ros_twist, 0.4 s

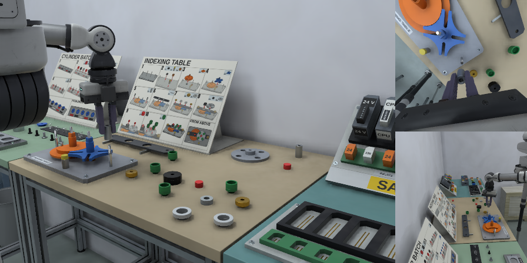R 573 195 121, 0 0 -100, 93 -37 0, 18. Base. Camera -24 -594 368, 75 61 -26, 63 -78 -2

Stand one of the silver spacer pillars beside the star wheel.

twist: {linear: {x: 0.021, y: 0.022, z: -0.027}, angular: {x: 0.01, y: 0.01, z: 0.00}}
gripper: {position: 0.010}
cmd_vel: {linear: {x: 0.000, y: 0.000}, angular: {z: 0.000}}
